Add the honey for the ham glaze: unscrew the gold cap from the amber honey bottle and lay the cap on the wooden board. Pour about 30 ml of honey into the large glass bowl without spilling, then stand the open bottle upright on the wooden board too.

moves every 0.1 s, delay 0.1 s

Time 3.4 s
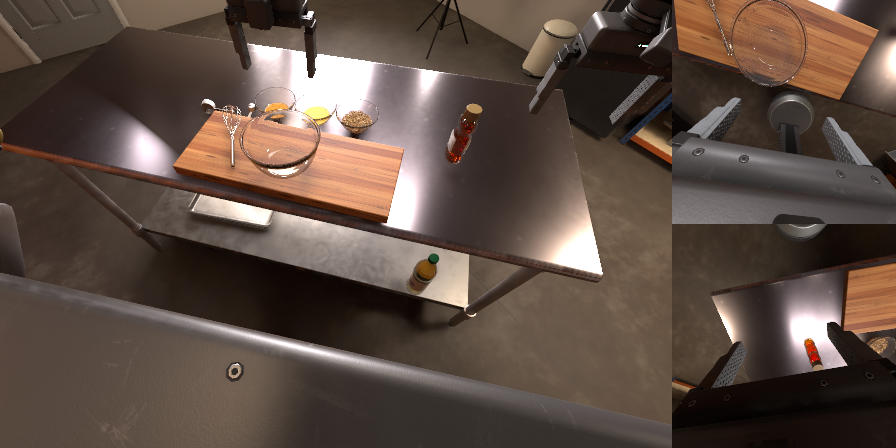C559 R591578346500600500402500520110e610496287 L472578376500600500598500480110e430498330

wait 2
R499501501500498500500
R497503503501495500500
R494506505501491500500
R492508506502488501500e502509506
R489510508503485501500e503512507
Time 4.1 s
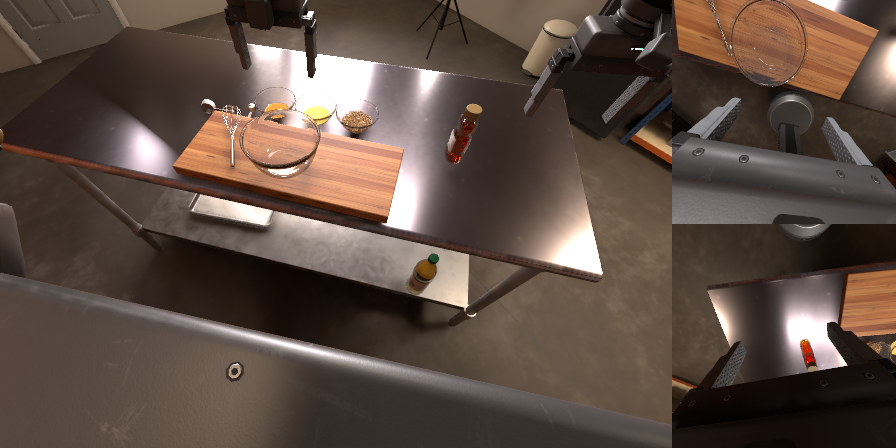C559 R590579347500600501401500512110e609497288 L472578377500600500598500480110e430498330

R488512511504482501500e503514509
R485514512504478500500e501515511
R482515513505475500500e501518512
R479516515506472501500e502521512
R477517516507470501500e502522512
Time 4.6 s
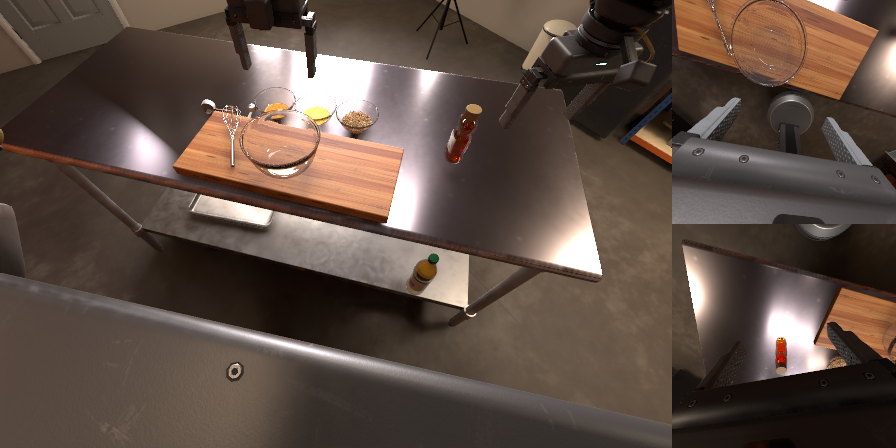C559 R582586353497600507403499476110e610504292 L472578377500600500598500480110e430498330

R476518517508468501500e502524512
R474519517509467500500e502527512
R473519517510465500500e503530512
R472518518511464499500e502531512
R471517518513464499500e503534511
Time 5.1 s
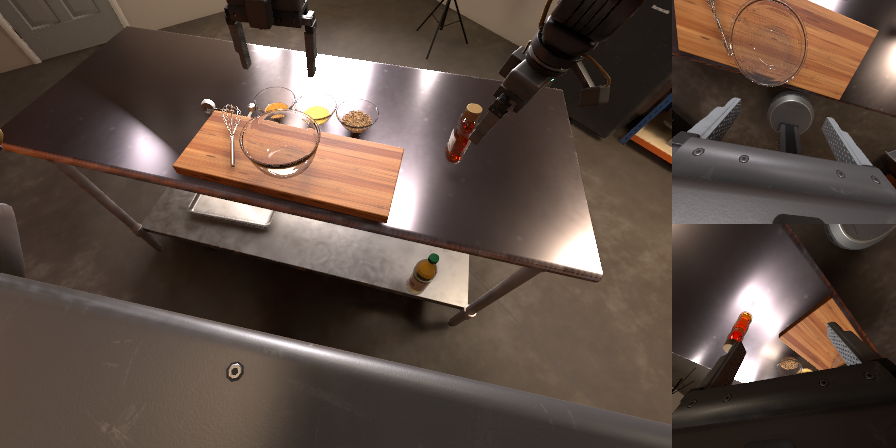C559 R568596362489597519436508423110e611520300 L472578377500600500598500480110e430498330

R471516518515464498500e502534510
R472515518516464497500e502536509
R474513518517465496500e501538508
R475512518518466495500e502541506
R478511518519467493500e502541504
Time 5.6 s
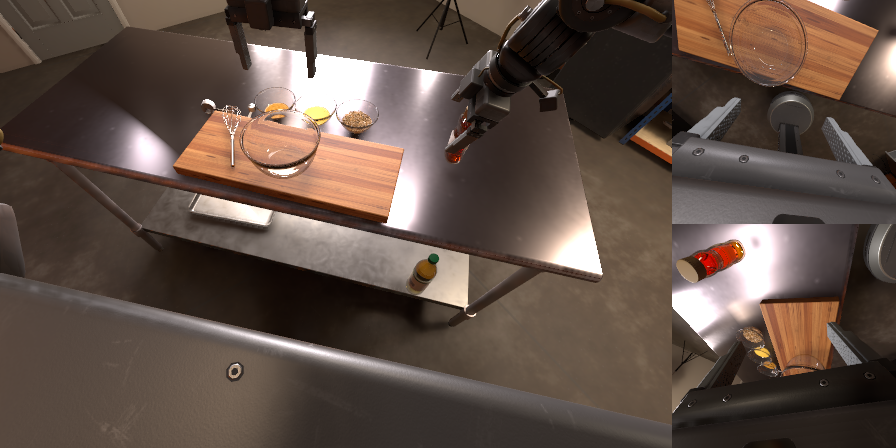C559 R556603371479592533486531406110e612534303 L472578377500600500598500480110e430498330

R482510517519469492500e501541503
R487509516519472491500e501541500 Le500499500
R491509516520474489500e500542499
R496508516519476488500e500541497
R501509515519478486500e501542494
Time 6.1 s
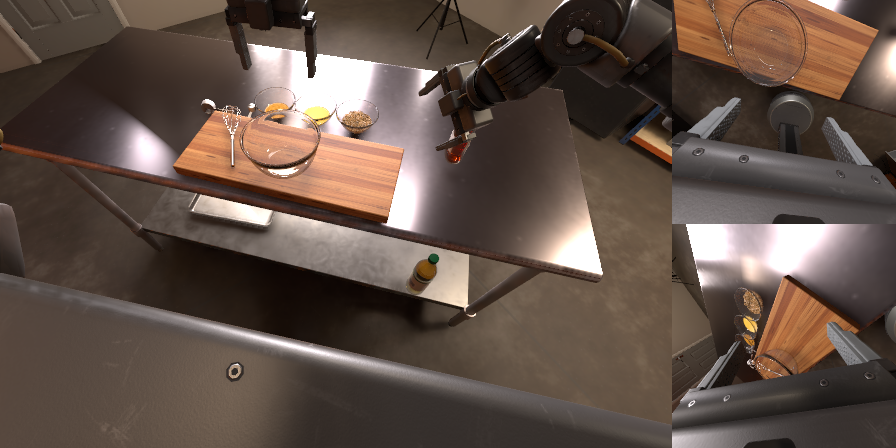C559 R548607379472583549537556426110e612554304 L472578377500600500598500479110e430498330

R506509513518481485500e501540492
R511511511516483483500e501541490
R515512510514485482500e500538490
R519513508513487482500e500536488
R522514506511488482500e501535486
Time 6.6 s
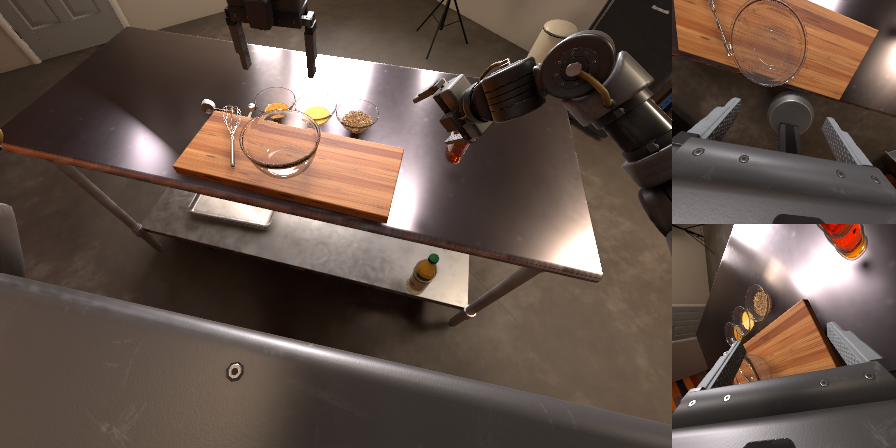C559 R553613385476575562572557459110e612574301 L472578377500600500598500480110e430498330

R525514504509490481500e500532486
R527516501507491481500e499530486
R528517499505492481500e499528486
R528517497503493482500e499526486
R528517496502494483500e498524486
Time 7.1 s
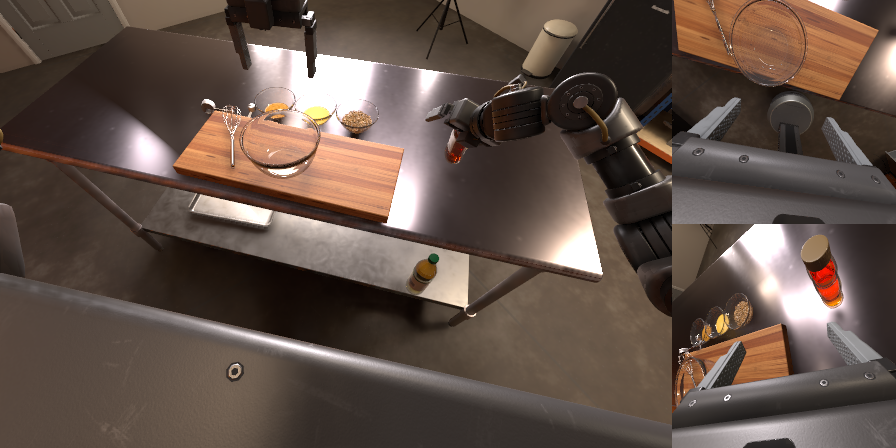C559 R567621386490572569593532480110e612592293 L472578377500600500598500480110e430498330

R527516495501495484500e499522486
R525516494500496486500e499519487
R522514493499496487500e499516489
R520513493499497489500e499513490
R517511494498497491500e499512491
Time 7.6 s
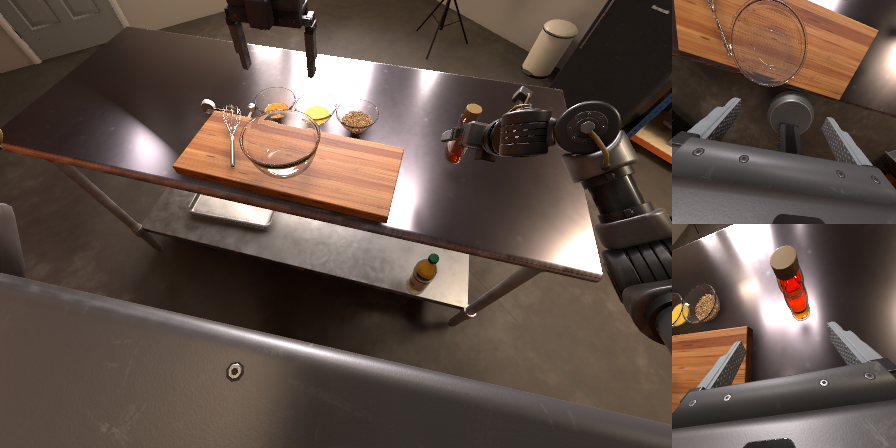C559 R578628384501573568599511487110e611599288 L472578377500600500598500480110e430498330

R514509495498498493500e499509493
R510507496499499494500e499507495
R507505497499499496500e500505496
hold
R501500499
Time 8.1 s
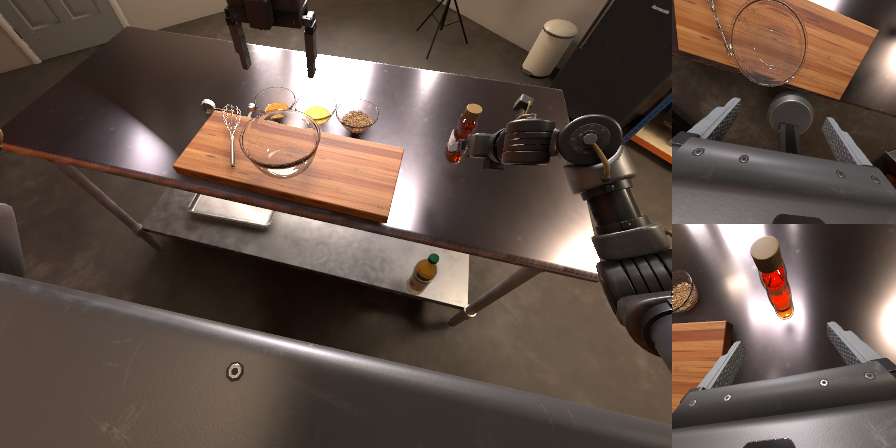C559 R584632381506574567600500490110e611604284 L472578377500600500598500480110e430498330

hold
hold
hold
R500502504503500500500
R500506509505500499496
R501514515510499499500
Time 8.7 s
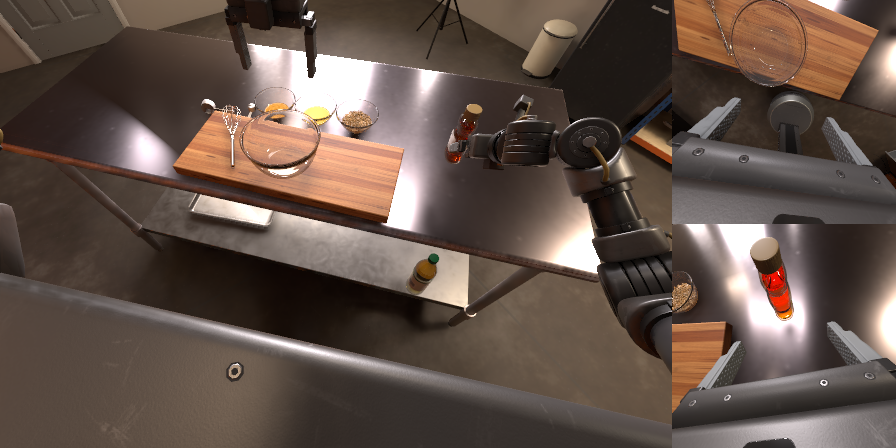C559 R584633383507572569600500490110e612605283 L472578377500600500598500480110e430498330

R501519522514498499494
R503523526518498499500
R503523528520498498494
R504525530520499498500
R503524533519499498492
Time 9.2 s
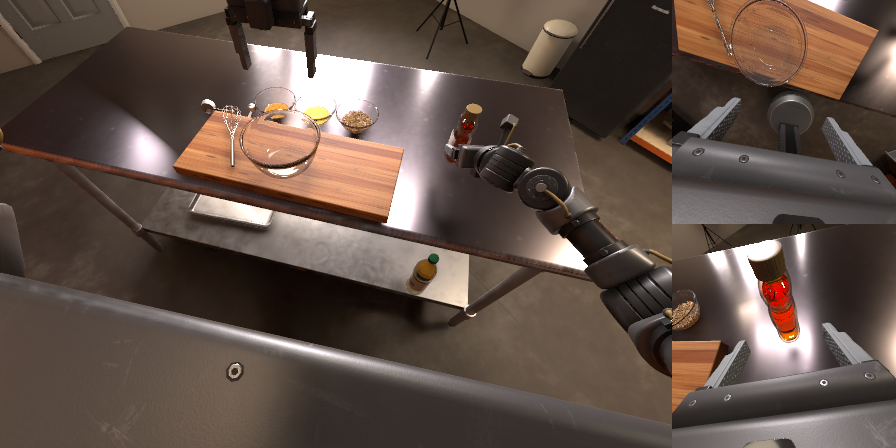C559 R585643394506554584600500493098e614607278 L472578377500600500598500480110e430498330

R503522537515499499500
R502519538510499499492
R501514533
R501511525502500500492
R501507518
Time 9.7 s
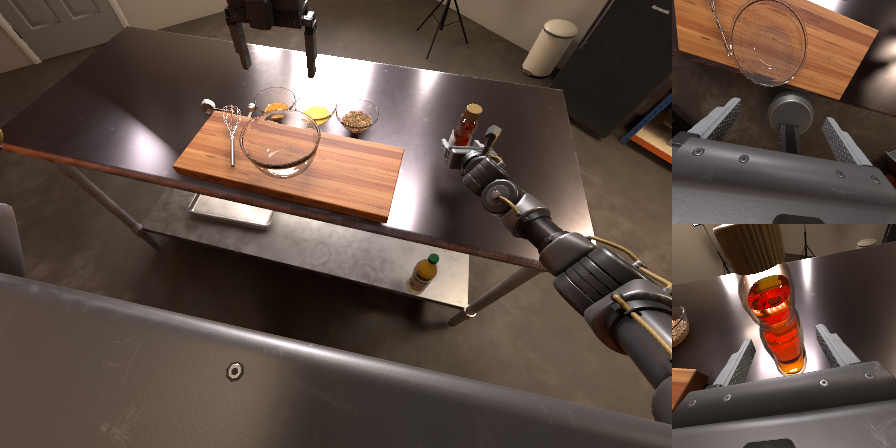C559 R587653411505538592600500494075e601609286 L472578377500600500598500480110e430498330

R500505512
R500502507
R500501502
hold
R500500500500500500492
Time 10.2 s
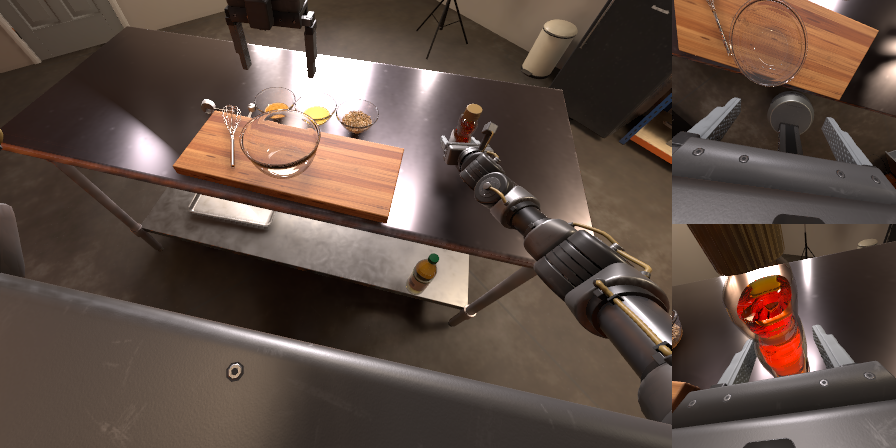C559 R587655416505537593600500494074e594607292 L472578377500600500598500480110e430498330

R500500500
R499499500500500500492
R500499499500500500492
hold
R500500500500500500492
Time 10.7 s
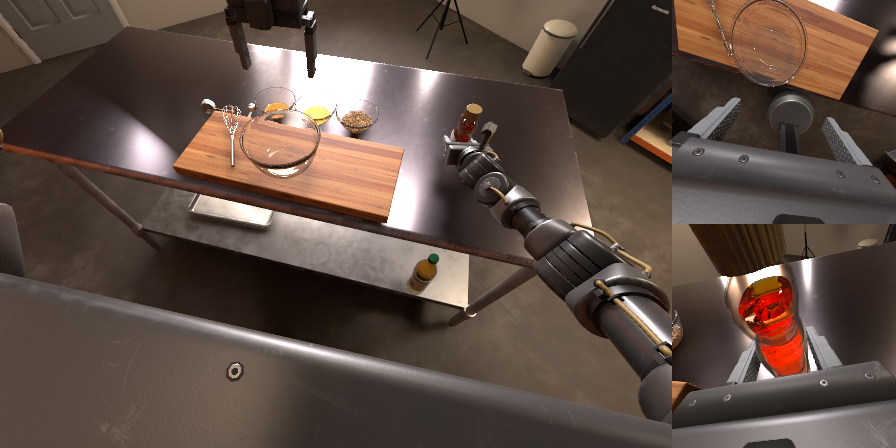C559 R587654415505537593600500494058e594607292 L472578377500600500598500480110e430498330

hold
R499500500500500500492
hold
hold
hold
R499500500500500500492
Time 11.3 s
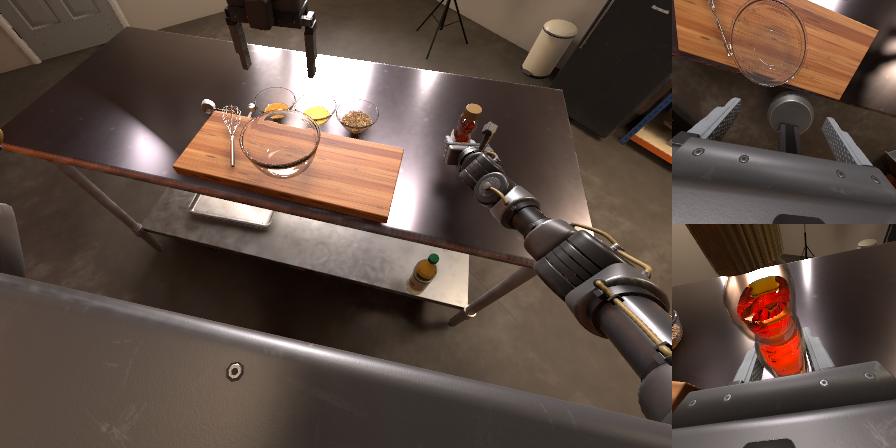C559 R587654416505537593600500494048e594607292 L472578377500600500598500480110e430498330

hold
hold
R500498500 L502500500500508500500
R500496500 L504501501500517500496
R500491500 L508503501500530500500
R500486500 L510504501500541500493
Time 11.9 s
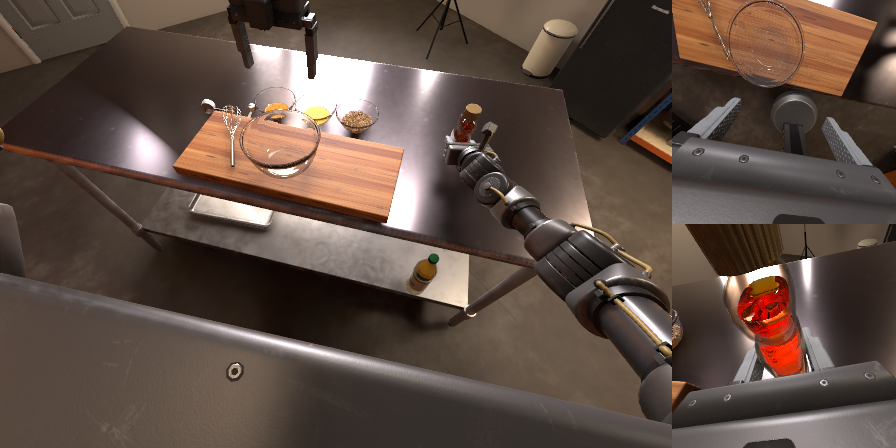C559 R587654415505538592600500494047e594607292 L473578377500600500595500469109e431498330

R500480499 L512504500500549500500e512500500
R498476498 L513503500500552500497e512502501
R492474496500499500500 L513504501500552500500e512505503
R484476494500497500500 L513505502500552500496e512504502
R477481492501496500500 L512505502500552500500e512505502
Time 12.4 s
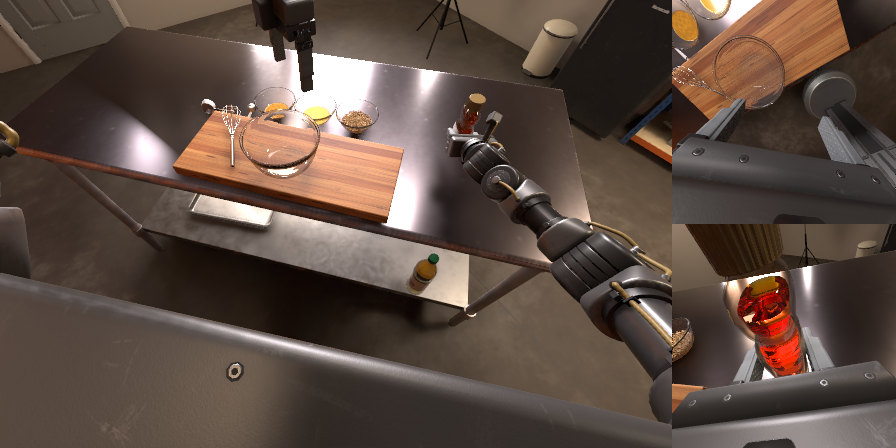C559 R585646415505538592600500494047e599606290 L479580378500600500544500410099e437498330

R472486490501496500500 L512504501500552500497e511504501
R469490489500496500500 L513504501500552499500e511505502
R468491488500496500500 L513504501500552499497e512504501
R466495488500496500500 L513505501500553500500e512506502
R467496488500496500500 L513505501501552500496e513505502
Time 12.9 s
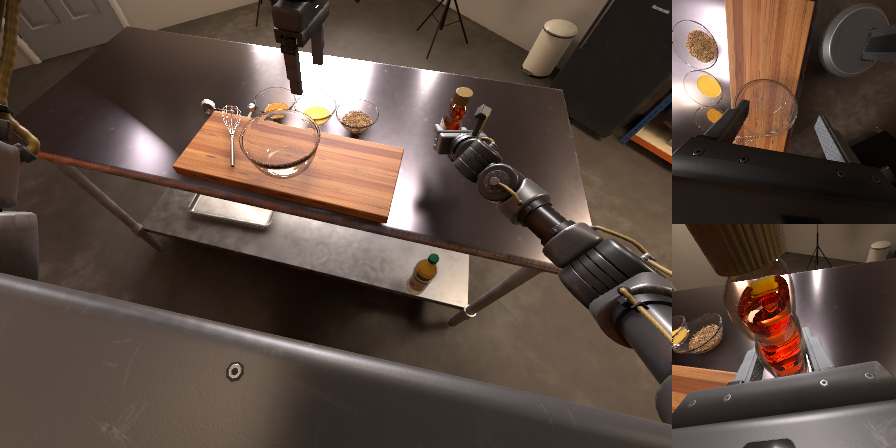C559 R572639410499538593600500501047e602607288 L485583379500600499457500410089e444500331

R467496488501495500500 L513504502501553500500e512506502
R468496488501495500500 L513504502500553500497e513507501
R468497488500496500500 L513504501500552500500e513508502
R467497488500496500500 L513505501500553500497e513505500
R467497488500496500500 L512504501500552500500e512505500
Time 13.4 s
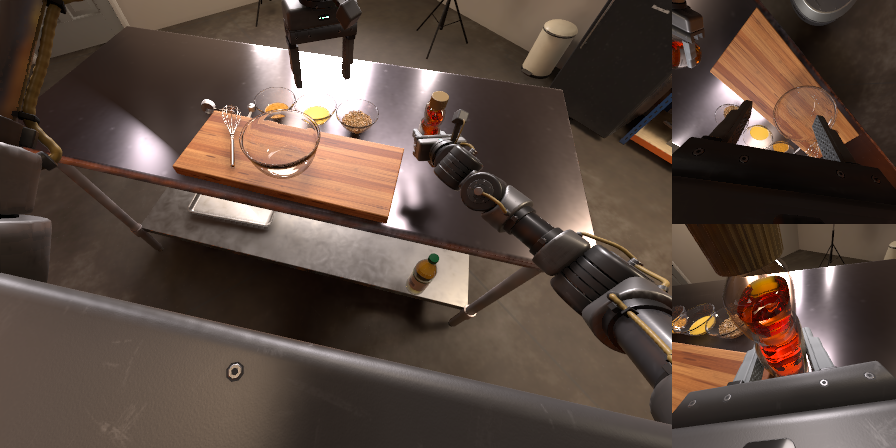C559 R556638404492538592600500508047e599610287 L492585380500600500402500478082e450504332

R467496488500496500500 L512504501500553500496e513506500
R467496488500496500500 L513504501500553500500e513507500
R468496488501495500500 L513505501500553500497e513506499
R468496488501495500500 L513505502500552499500e513506499
R467496487500496500500 L513504502500553499497e514506499
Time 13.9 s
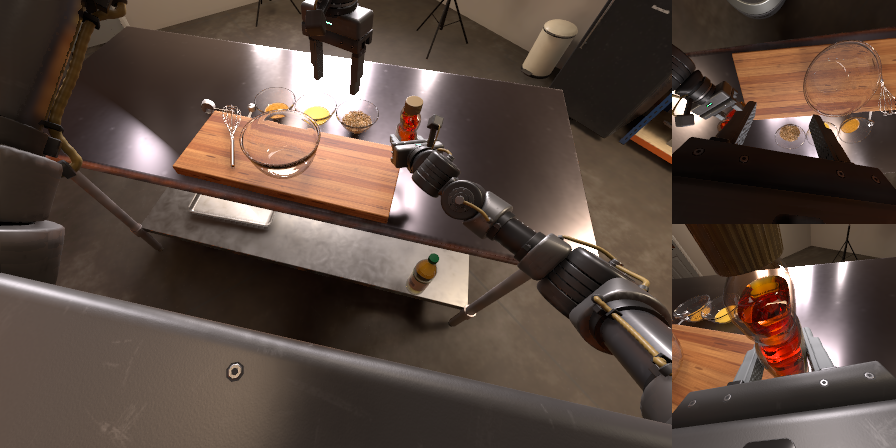C559 R538637398485537592599500516047e594612287 L499588381500600500429500570072e459507332

R468497487500496500500 L513504501500552500500e514508499
R468496488500496500500 L513504501501552500496e515509500
R469497488500496500500 L513505501500552500500e515509499
R470497488500496500500 L513504502500553500497e515507498
R473497490500496500500 L513505502500553500500e515508498
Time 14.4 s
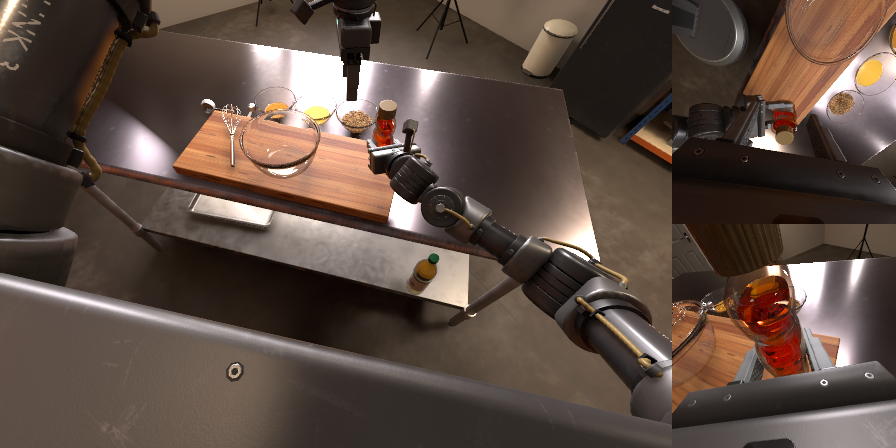C559 R524636393479538590597500522047e590614288 L505590382500600500501500600065e465510331

R477497491501497500500 L513505501500552500497e514506496
R482498493501498500500 L513504501500550500500e514502494
R486498494500498501500 L512503501500548500500
R491497496 L510502501500538500500
R494498497500499500500 L507502500500527500500
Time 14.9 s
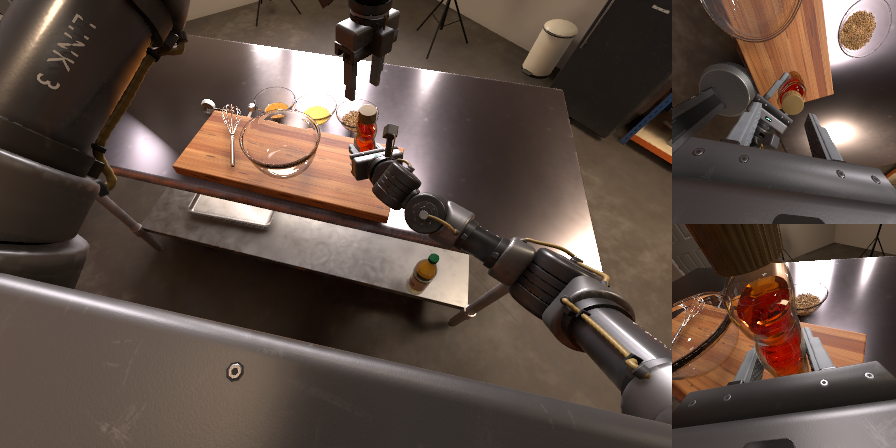C559 R513635389475537589596500527047e585615288 L511593383500600500578500563059e472512329

R496498498 L503501500500514499500
hold
hold
hold
hold
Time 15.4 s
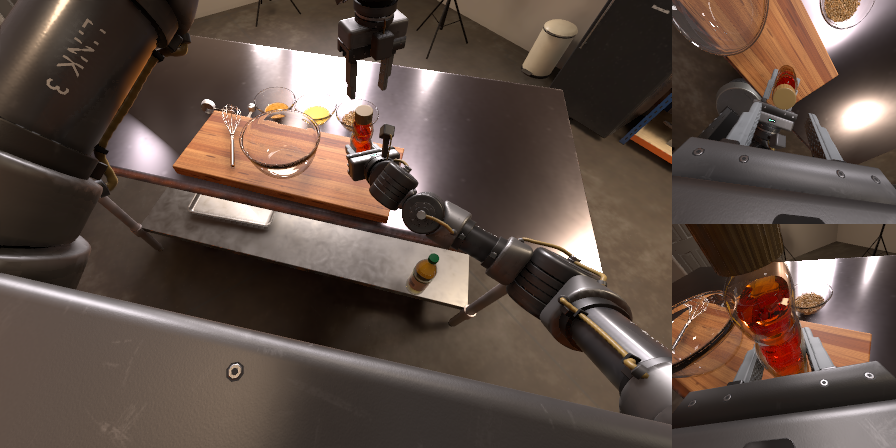C559 R512635388474538589596500528047e585615289 L513593383500600500591500541059e474512328

hold
L500499499
R500498498 L500499498
hold
hold
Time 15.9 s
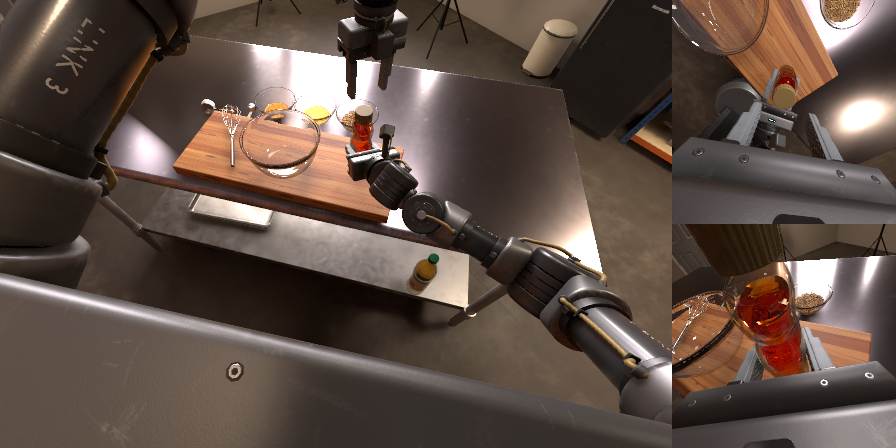C559 R512635388474538589596500528047e585615289 L513593383500600500591500542059e474512328

L500499499
hold
hold
L500503500500501500500
L500509500500502500497
L499518499500504500500
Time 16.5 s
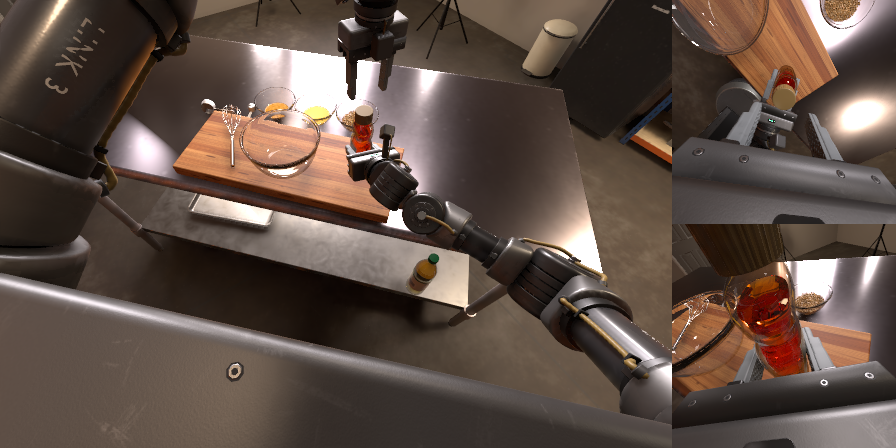C559 R512635388474538589596500528047e585615289 L513595383500600500591500541059e474512329

L499525499500505500500
L499528500501504500500
L500526500
L500520500
L500513499500500500460
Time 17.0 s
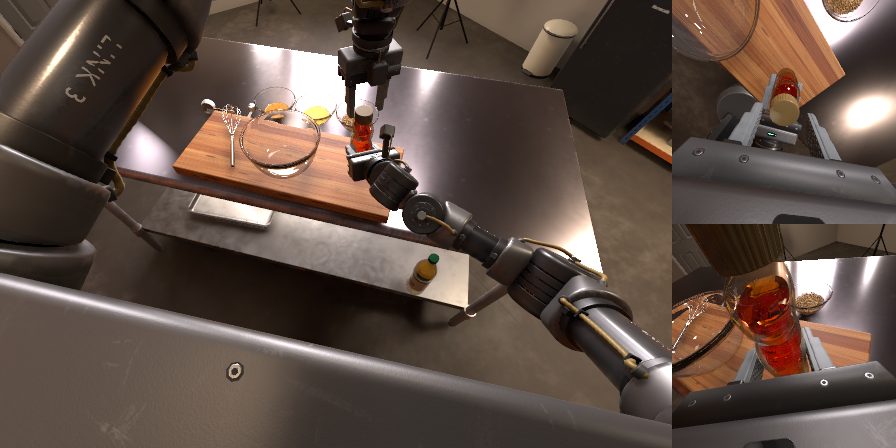C559 R512635388474538589596500528047e585615288 L513606383500600500593500536056e473517331

L500506499500500500460
L500501499500500500460
L500500499500500500490
L500500499500497500490
L500500500500477500490
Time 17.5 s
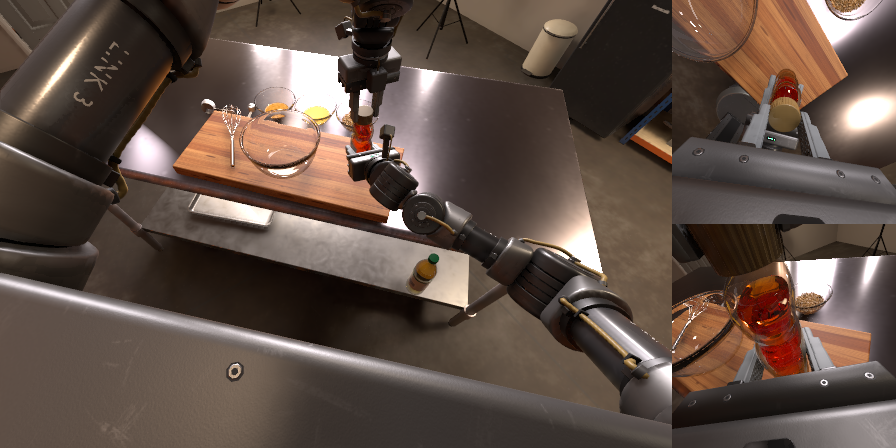C559 R512635388474538589596500528047e585615289 L513608383500600500593500536038e473520332

L500499500500456500500
L500499500500441500500
R501498500 L500500500501438500500
L499500499501439500500
L499500499500440500500
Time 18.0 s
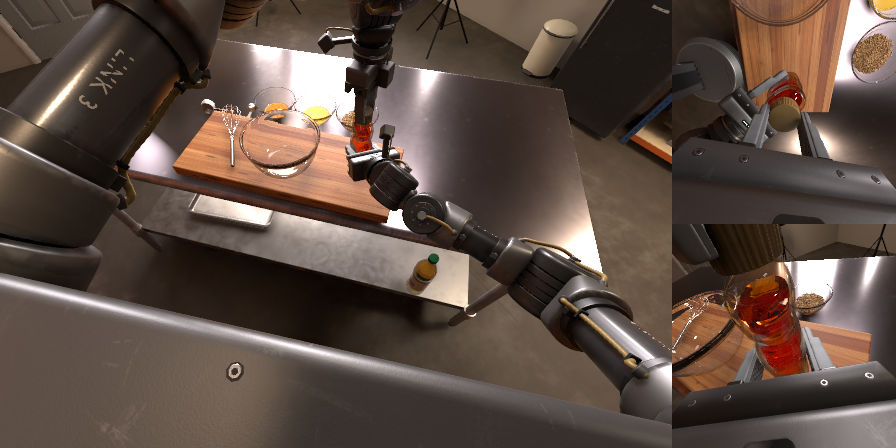C559 R512635388474537589596500528047e585615289 L513608383500600500539500592038e473524333

L499500499500441500500
L500500499500440501500
L500500498500440501500e503506500
L500500498500440500500e501501500
L499500498500440500500e500499500
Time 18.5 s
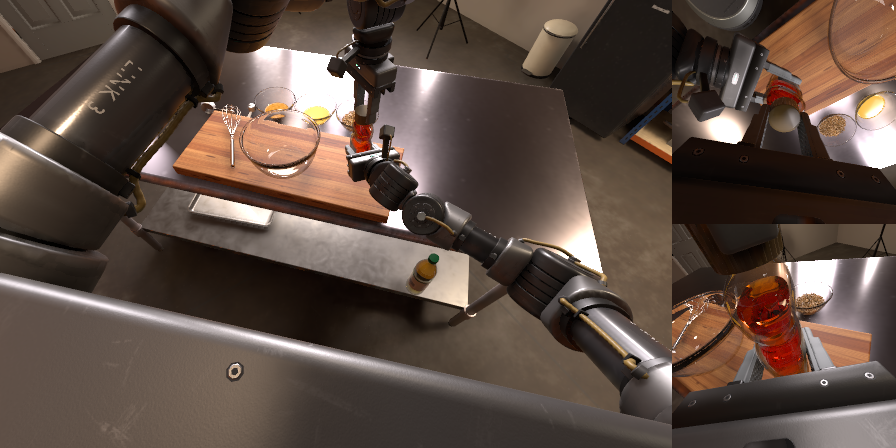C559 R511635388474537589596500528047e585615288 L513608383500600500442500581038e474529334

L499500498499439500500e502500499
L499499498499440500500e502499499
L500500497499441501500e502500499
L500500497499441501500e502500499
L500500497499440501500e502500499
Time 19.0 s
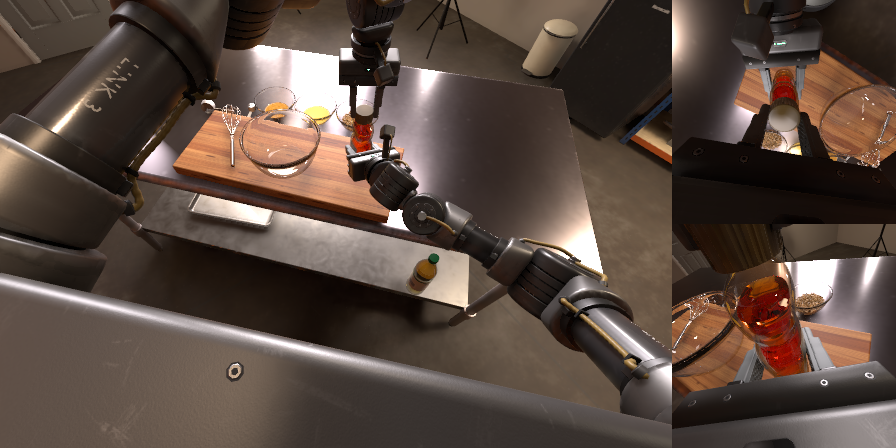C559 R512635388474537589596500528047e585615288 L513608384500600501400501492038e473529334

L500499497499440500500e503500499
L500499497499440500500e503501499
L500500497499441500500e503501499
L501500497499440500500e503500499
L501499498499440500500e502500499
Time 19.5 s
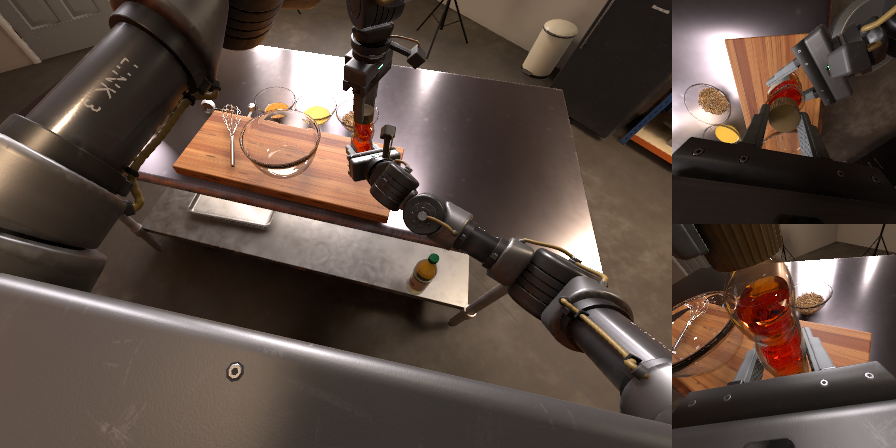C559 R512635388474537589596501528047e585615288 L513608384500600501456501410038e473529335

L501500498499441500500e504500498
L500500498499440500500e501500499
L500499498499440500500e502500499
L500499498499440500500e500501500
L500499498500440500500e501501500
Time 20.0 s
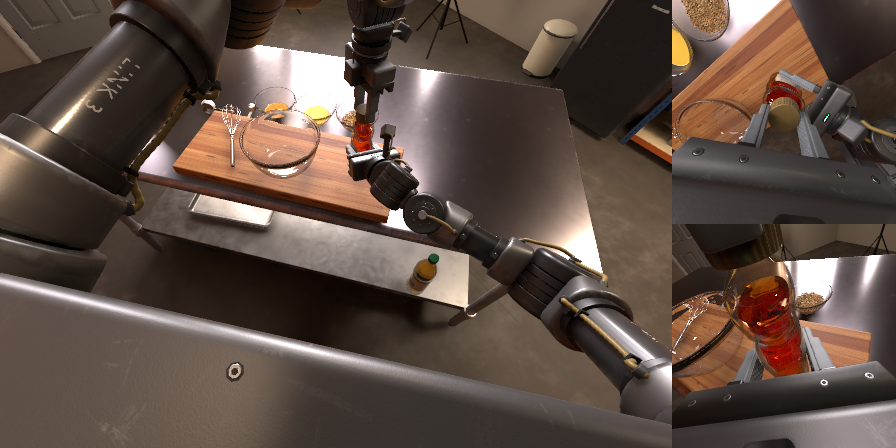C559 R512635388474538589596500528047e585615288 L513607383500600500554500416038e474528334

L501500499500440500500e500502500
L500499499500444499500
L500497500500463500500e499500500
L500494500500484500500
hold
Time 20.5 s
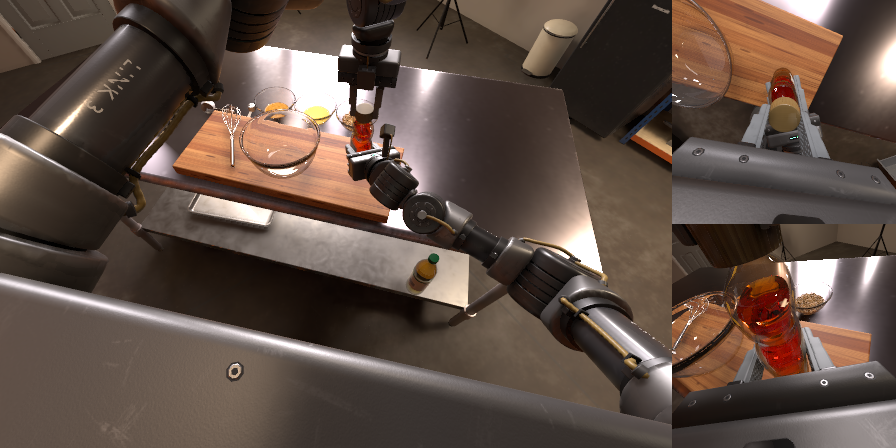C559 R512635388474538589596500528047e585615289 L513607383500600500599500483038e474529334

L500497499
hold
hold
hold
hold
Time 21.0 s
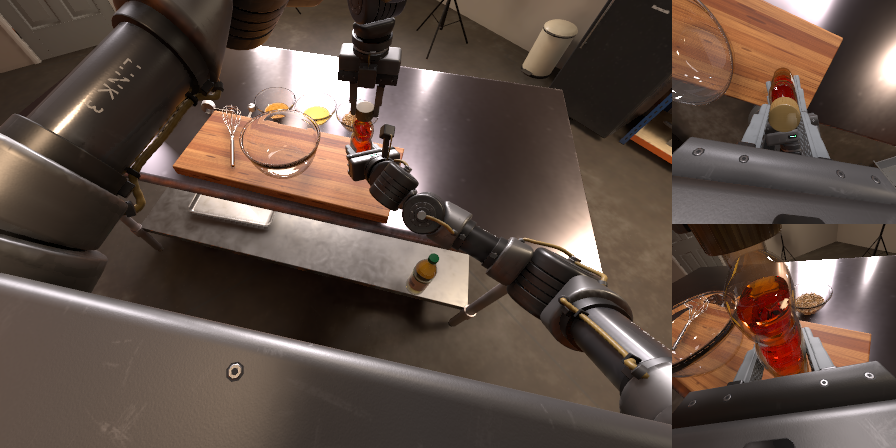C559 R512635388474538589596500528047e585615289 L513606383500600500599500484038e475528334

L500495499
L500489499
L500480499
L500475499e501483494
L500477499e501484494
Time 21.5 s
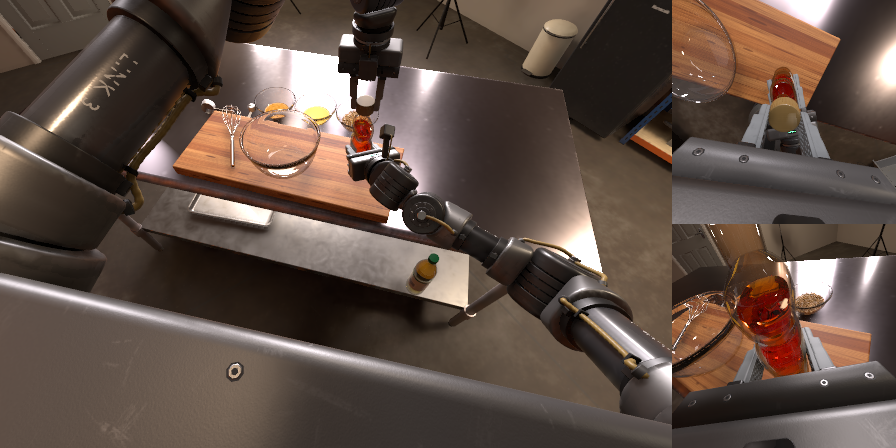C559 R512635388474538589596500528047e585615289 L513601383500600500599500484038e475526333

L499484499e500487495
L495492500
L488497501500502500500
L477499503500503500500
R499499500 L465500505500504500500
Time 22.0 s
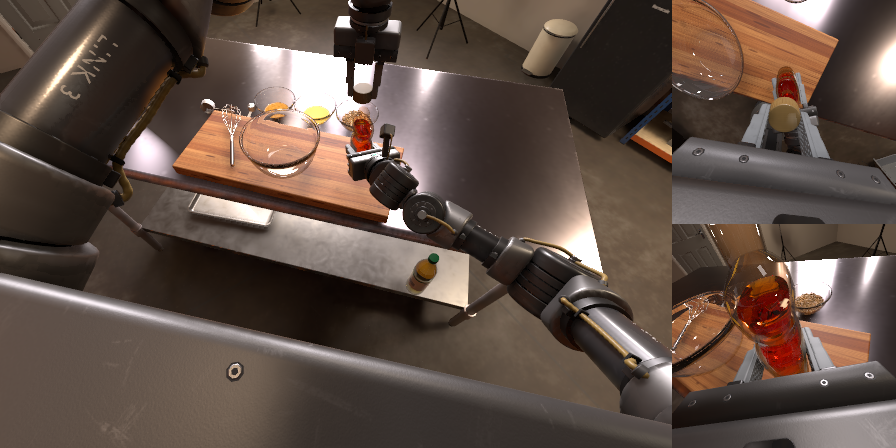C559 R512635388474538589596500528047e584615289 L509595384500600500598500482038e470519333

R495499503501500499500 L453500506500505500500
R491498507501500496500 L446499507500506500500
R487494514503499491500 L443499508500506500500
R484489521504498485500 L441500508500506500500e450490505
R485484525505497481500 L442503508500507500500
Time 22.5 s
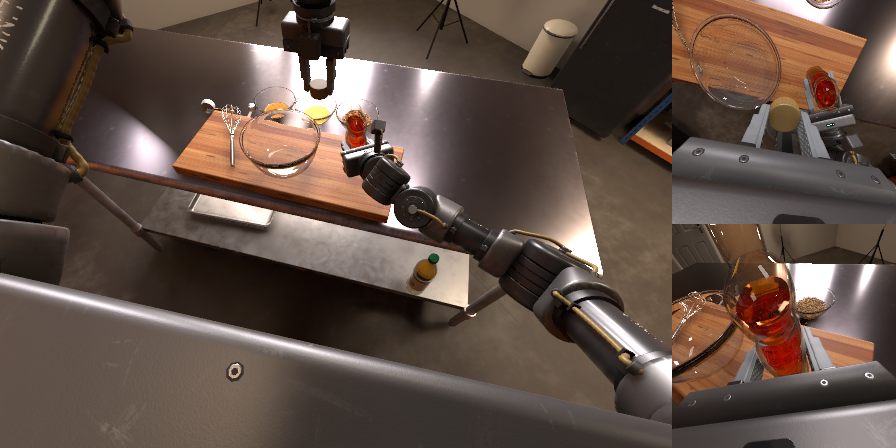C559 R508634393477537590595491529047e581613292 L486595387500600500597500474038e451515338

R487481525505496478500 L443506507500507500500
R487480526505496477500 L444511507500506500500
R484481527504496477500 L445515508500506500500
R481483525504495477500 L446519507500506501500
R482486520504494477500 L447522507500506501500
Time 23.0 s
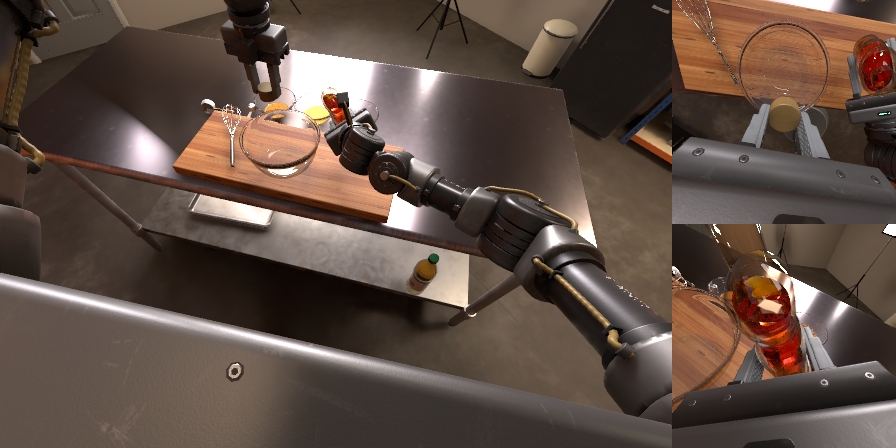C559 R500625407485538592581451533047e566596306 L455602392500600500593500462038e425516339

R484489513504493478500 L450526507500506500500
R487491508503492478500e482475512 L451529507500506500500e469526502
R490494505503492478500e487475511 L453531506500505500500e471529502
R493495504503492478500e490473511 L454533506500505500500e474530501
R495496504503491479500e491477509 L455534506500505500500e479529500
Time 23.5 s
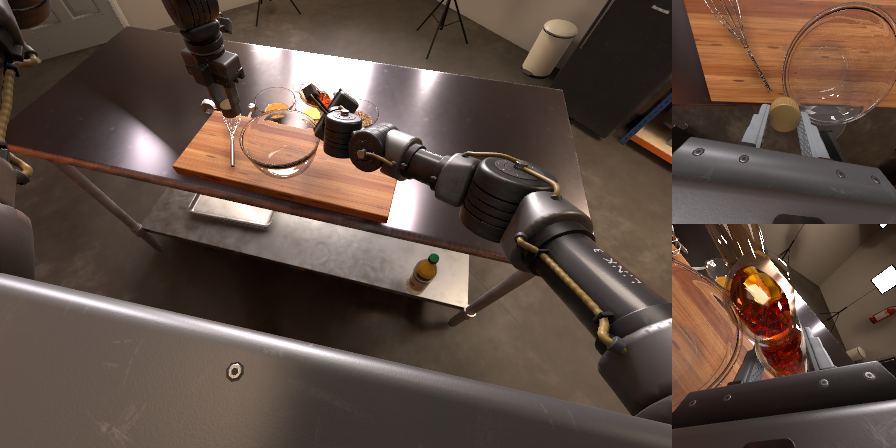C559 R494622412488537592554425538047e558586311 L433615395500600499589500454038e413525339

R497495505502491479500 L455535506501505501500e482532501
R499496504502493483500 L457537506501505501500e484531500
R499497502502496489500e494488503 L459538506501505500500e490535501
R500498500501498494500 L462541505500504500500
R500498500 L466544504500503500500
